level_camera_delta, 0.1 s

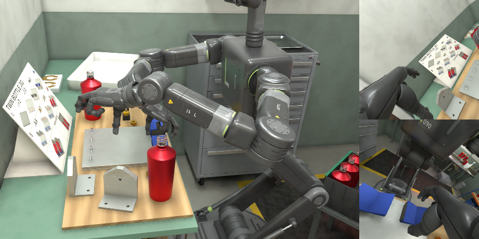R -40 663 1161, -1 100 5, 100 1 -1, 74, tips 15 2 125, 23 91 125, 6 91 126, -10 41 63, -22 39 57. L -205 474 893, -40 91 14, 86 42 -30, 96, tips 16 12 123, 24 -105 124, 6 -106 125, -10 -40 66, -21 -39 60. Base. Camera 762, 2 46 89, 100 -5 0

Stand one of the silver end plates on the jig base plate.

R500495500495505499501t500501500i500500500m500500500r500500502l501500502 L500500499t500500500i500500501m500500500r500500500l500500500 B500500500
